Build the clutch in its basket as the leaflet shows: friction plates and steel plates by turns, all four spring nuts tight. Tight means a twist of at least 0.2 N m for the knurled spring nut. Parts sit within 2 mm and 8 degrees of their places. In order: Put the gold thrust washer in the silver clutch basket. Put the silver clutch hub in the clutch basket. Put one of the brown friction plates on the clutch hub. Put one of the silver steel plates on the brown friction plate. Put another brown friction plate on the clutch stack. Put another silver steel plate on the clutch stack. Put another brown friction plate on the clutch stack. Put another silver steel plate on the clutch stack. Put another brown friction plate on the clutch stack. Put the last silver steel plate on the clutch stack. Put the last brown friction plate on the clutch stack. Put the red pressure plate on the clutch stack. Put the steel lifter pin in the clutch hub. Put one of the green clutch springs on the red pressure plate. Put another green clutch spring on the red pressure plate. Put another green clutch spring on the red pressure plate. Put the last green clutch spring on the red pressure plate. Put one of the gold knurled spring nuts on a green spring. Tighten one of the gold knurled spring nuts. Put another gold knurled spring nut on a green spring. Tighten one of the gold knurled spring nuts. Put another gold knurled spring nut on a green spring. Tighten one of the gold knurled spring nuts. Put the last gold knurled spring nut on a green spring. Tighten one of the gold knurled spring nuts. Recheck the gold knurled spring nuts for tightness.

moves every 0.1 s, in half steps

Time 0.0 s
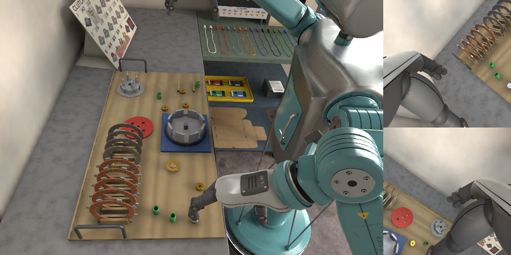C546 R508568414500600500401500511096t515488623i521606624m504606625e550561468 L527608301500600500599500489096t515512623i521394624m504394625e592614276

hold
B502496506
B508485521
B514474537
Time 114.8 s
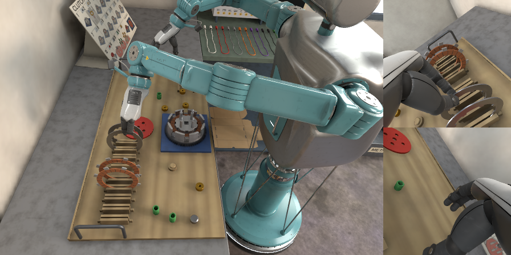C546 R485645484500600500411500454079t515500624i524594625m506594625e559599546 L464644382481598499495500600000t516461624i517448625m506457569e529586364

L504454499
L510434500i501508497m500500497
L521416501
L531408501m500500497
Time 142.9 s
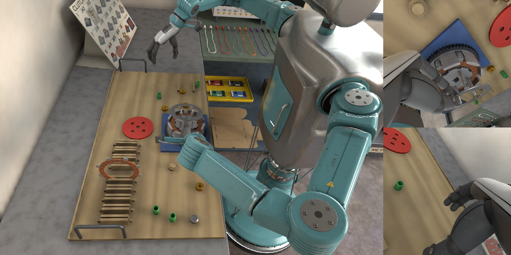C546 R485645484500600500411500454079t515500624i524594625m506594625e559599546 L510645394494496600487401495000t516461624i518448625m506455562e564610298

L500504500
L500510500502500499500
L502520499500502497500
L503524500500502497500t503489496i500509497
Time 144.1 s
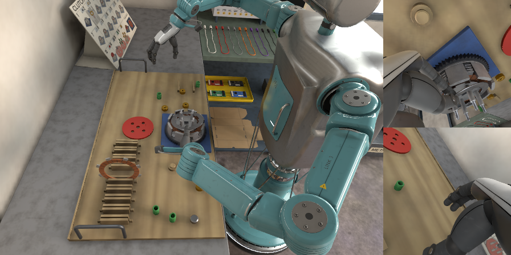C546 R485645484500600500411500454079t515500624i524594625m506594625e559599546 L510655394495495600485401495000t516461624i516448626m506455562e564614299

hold
hold
hold
Lt502495498i501505498
Lt500501500i500501500
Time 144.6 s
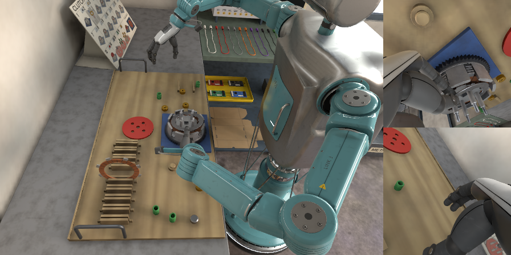C546 R485645484500600500411500454079t515500624i524594625m506594625e559599546 L510656394495495600485401495000t516461624i517448626m506455562e564614300

Li500499500
Lt500501500i500498500
Lt500501500i499497500
Lt500502500i499496500
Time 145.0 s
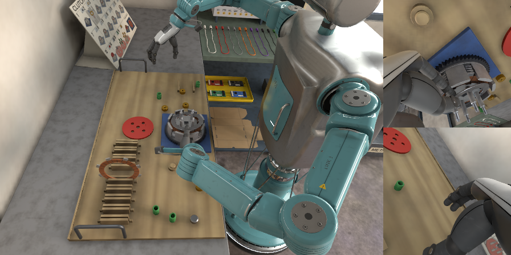C546 R485645484500600500411500454079t515500624i524594625m506594625e559599546 L510655394495495600485401495000t516464625i517448625m506455562e564614299

Lt500504499i499491500m500501504
Li499490500
Lt500502500i499488501m500501507
Lt500499501i498488502m500500505
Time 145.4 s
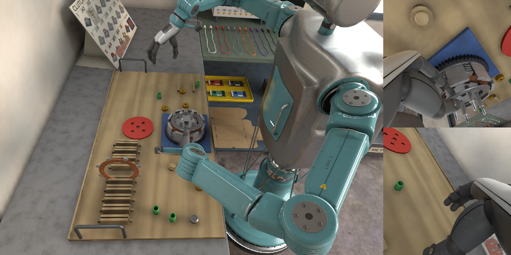C546 R485645484500600500411500454079t515500624i524594625m506594625e559599546 L510655393495495600485401495001t516467624i517446623m506456566e564614299

L503502482t500500501i498486502m500500503
L504500448i498486502m500500502
L504498441i498488502m500500502
L504496466502500499500i498496501m500500502
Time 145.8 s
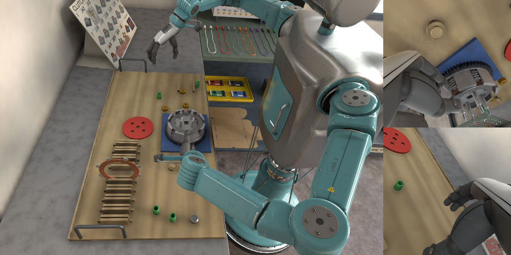C546 R485645484500600500411500454079t515500624i524594625m506594625e559599546 L511655385495495600485401495008t516467625i515432625m506457571e568613297

Li500505500m500500502
Li501508500m500500502
Lm500500502
L498496504
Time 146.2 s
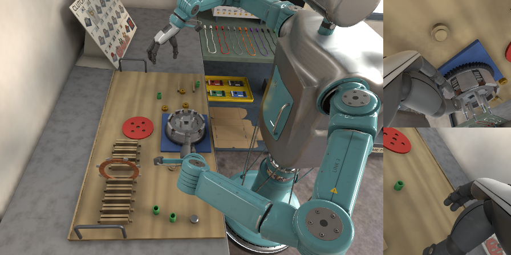C546 R485645484500600500411500454079t515500624i524594625m506594625e559599546 L511655384495495600484401494005t516467625i515438626m506457574e569613296

L494490512i500502500
L492486519e484490505
L492486522
L495490519
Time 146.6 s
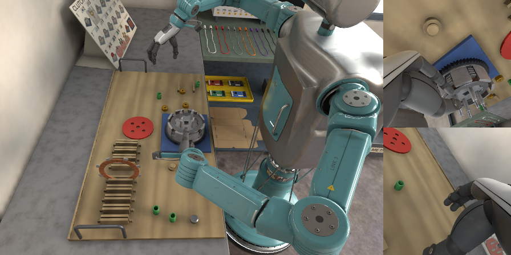C546 R485645484500600500411500454079t515500624i524594625m506594625e559599546 L509652388495495600484401494004t516467625i515439626m506457574e566612297

L498494517
hold
L500500497
L500498487
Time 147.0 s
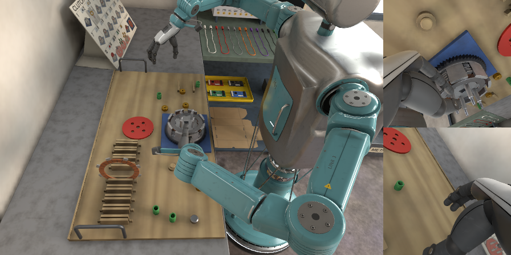C546 R485645485500600500411500454079t515500624i524594625m506594625e559599546 L509651390495495600484401494004t516467625i515440626m506457574e565612298

L501498482
L502498483
hold
L500500497
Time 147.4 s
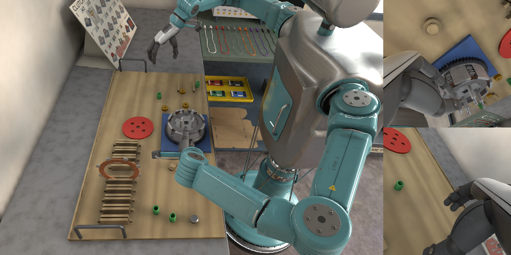C546 R485645484500600500411500454079t515500624i524594625m506594625e559599546 L509651386495495600484401494004t516467625i515440626m506457574e567611297

hold
hold
L499488496
L500476490
L502462486
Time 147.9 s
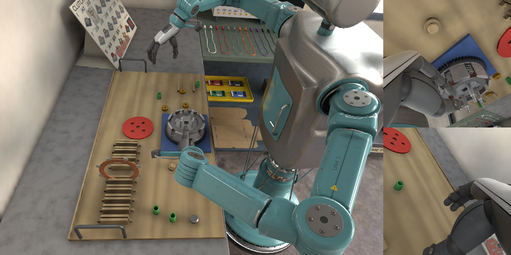C546 R485645484500600500411500454079t515500624i524594625m506594625e559599546 L509648385495495600484401494004t516467625i515440626m506457574e567610296

L502452483
L502456483
L500468487
L501482494
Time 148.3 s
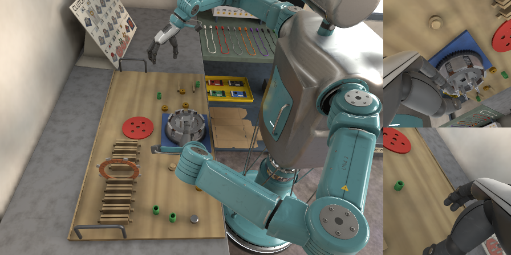C546 R485645484500600500411500454079t515500624i524594625m506594625e559599546 L510640382495495600484401495004t516467625i515440626m506457574e570607294

hold
L500500500
hold
Li500499500
Lt514494499i500491501m500500505
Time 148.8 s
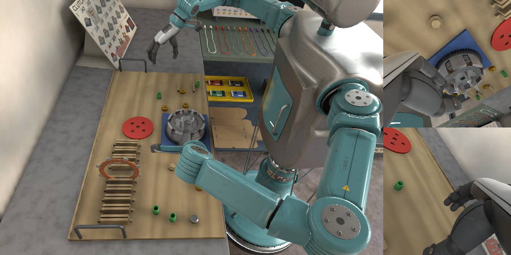C546 R485645484500600500411500454079t515500624i524594625m506594625e559599546 L510639382495495600484401494004t516467625i516439626m506457574e570607294

Lt537478491i499459498m498489532
Lt547461476i503435485m496446551
Lt534449462i508436475m496403529
Lt504448456i509461477m500404494
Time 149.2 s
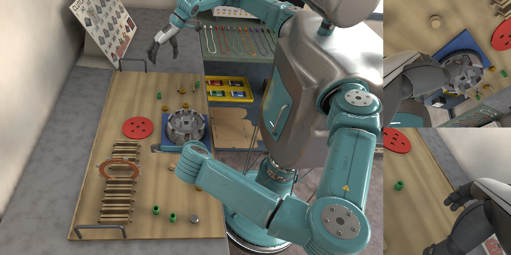C546 R485645484500600500411500454079t515500624i524594625m506594625e559599546 L510639382495495600484401494031t568422596i520370610m502383625e570607294

Lt493466470i508483486m502442476
Lt495486486i505492493m502489492
Lt498499500i503500500m501506505
Lt497508510i503511510m501552521
